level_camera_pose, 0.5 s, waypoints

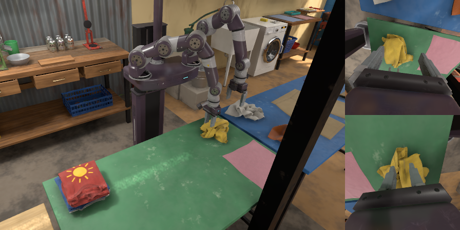R 266 814 1186, 0 100 0, -60 0 80, 36. L 414 705 1277, 1 100 -1, 60 -1 -80, 94. Base. Camera 1709, 3 55 84, 100 -6 0
R566703547500600500440500580036 L603676569501600499560499420094 B500500500

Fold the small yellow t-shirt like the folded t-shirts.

R566716547500600500439500580036
